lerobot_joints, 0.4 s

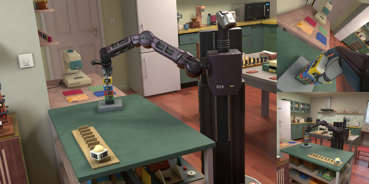R joints 31 132 -100 61 116 -68 95, -127 -698 187, 1 0 -100, -98 -20 -1, 30, tips 10 7 105, 18 72 106, 4 28 69, -11 72 102, -17 32 45. Torso joints 547. Base. Camera 1893 -222 667, -95 -13 -27, -11 99 -8
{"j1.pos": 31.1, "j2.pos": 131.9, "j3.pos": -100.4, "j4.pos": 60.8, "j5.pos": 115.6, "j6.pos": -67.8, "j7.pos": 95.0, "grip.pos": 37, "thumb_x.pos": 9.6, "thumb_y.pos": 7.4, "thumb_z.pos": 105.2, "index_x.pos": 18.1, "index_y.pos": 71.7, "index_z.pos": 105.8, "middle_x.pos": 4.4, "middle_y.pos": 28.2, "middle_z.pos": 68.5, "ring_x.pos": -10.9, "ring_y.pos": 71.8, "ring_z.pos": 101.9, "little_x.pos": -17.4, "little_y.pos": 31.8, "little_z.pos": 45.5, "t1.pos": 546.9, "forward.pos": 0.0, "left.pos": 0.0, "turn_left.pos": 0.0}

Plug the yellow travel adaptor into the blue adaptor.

{"j1.pos": 30.9, "j2.pos": 131.7, "j3.pos": -99.9, "j4.pos": 60.2, "j5.pos": 115.8, "j6.pos": -68.4, "j7.pos": 94.5, "grip.pos": 18, "thumb_x.pos": 9.6, "thumb_y.pos": 18.1, "thumb_z.pos": 104.9, "index_x.pos": 17.9, "index_y.pos": 65.6, "index_z.pos": 105.8, "middle_x.pos": 5.7, "middle_y.pos": 27.5, "middle_z.pos": 70.7, "ring_x.pos": -10.8, "ring_y.pos": 68.1, "ring_z.pos": 101.8, "little_x.pos": -17.0, "little_y.pos": 31.1, "little_z.pos": 46.2, "t1.pos": 546.5, "forward.pos": 0.0, "left.pos": 0.0, "turn_left.pos": 0.0}
